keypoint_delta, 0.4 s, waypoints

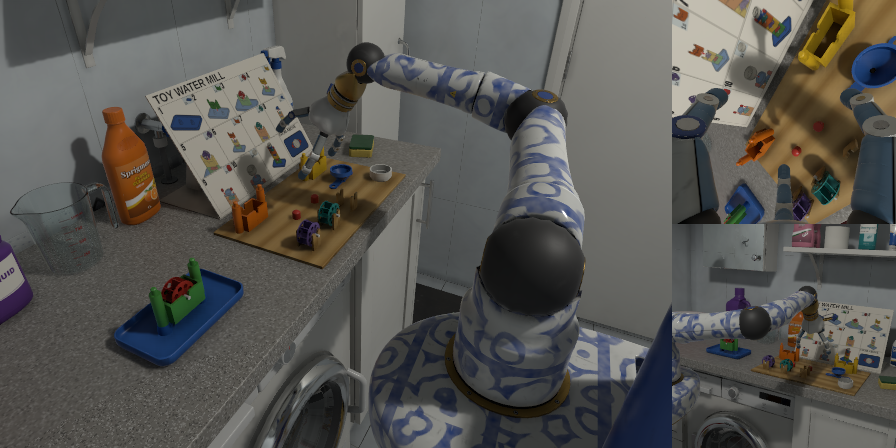R -76 429 987, -51 82 26, 72 58 -38, 136, tips 0 -76 147, 66 38 146, -66 38 147. Base. Camera 559, -1 54 84, 100 2 0

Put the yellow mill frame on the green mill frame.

R557517603488454511466498522i500500501m500500500 B500500500
